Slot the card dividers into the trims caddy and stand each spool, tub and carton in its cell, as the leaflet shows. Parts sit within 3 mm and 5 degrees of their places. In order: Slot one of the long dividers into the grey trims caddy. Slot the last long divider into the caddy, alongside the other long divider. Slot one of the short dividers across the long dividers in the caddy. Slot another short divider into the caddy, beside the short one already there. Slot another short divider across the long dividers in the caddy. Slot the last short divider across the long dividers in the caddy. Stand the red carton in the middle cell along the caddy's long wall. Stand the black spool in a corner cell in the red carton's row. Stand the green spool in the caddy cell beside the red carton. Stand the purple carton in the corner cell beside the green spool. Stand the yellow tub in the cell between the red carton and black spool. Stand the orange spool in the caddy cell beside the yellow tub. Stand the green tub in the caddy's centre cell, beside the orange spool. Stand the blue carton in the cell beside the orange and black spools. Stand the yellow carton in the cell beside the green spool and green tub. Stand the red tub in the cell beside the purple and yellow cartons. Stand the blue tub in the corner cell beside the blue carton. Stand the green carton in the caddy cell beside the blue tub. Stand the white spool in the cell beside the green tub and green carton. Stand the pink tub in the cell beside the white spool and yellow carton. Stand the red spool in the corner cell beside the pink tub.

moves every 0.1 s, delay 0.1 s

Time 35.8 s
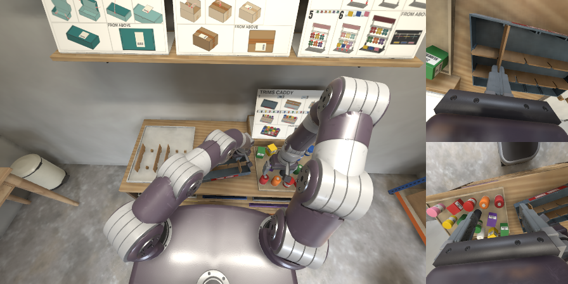C556 R569679328500600500400500504094e562554308 L533715369497599516402500481002e501611320

L499503500496500499500
L499503500496500499500
hold
L499500499499500499500
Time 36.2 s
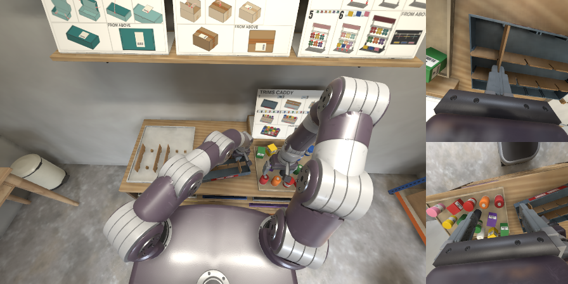C556 R569679328500600500400500504094e562554308 L533716369498599511402500481002e500614322

hold
hold
L499505500499500500500
L499510501498500500500
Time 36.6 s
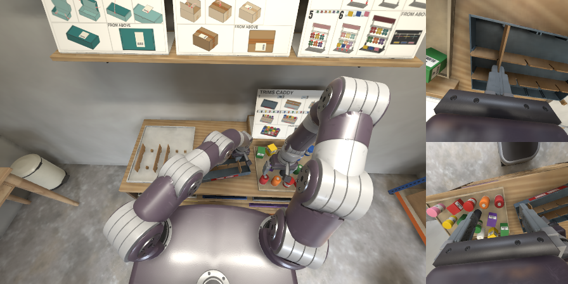C556 R569679328500600500400500504094e562554308 L533717369498599510402500481002e500615322

L499512501
L499511500
L499509499
L499505500
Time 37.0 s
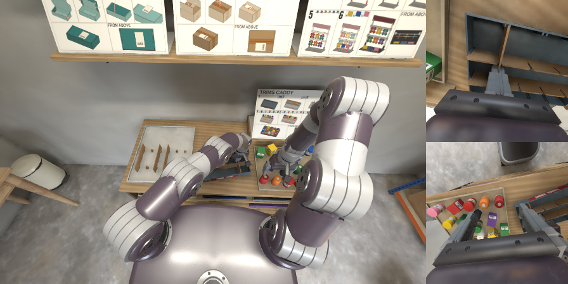C556 R569679328500600500400500504094e562554308 L533722370498600509402500481002e500621322

hold
hold
hold
L499500499501500500524
hold
